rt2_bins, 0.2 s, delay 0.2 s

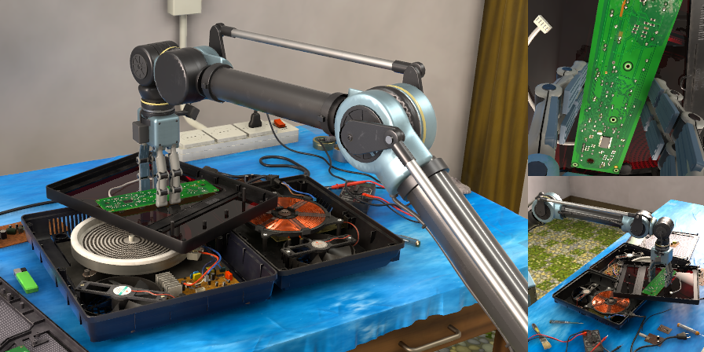R 937 644 87, 0 -1 -100, -85 -53 1, 65. Camera -644 451 772, 92 -1 -38, 1 -100 4

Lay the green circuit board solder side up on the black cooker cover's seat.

0 123 121 139 129 128 135 138
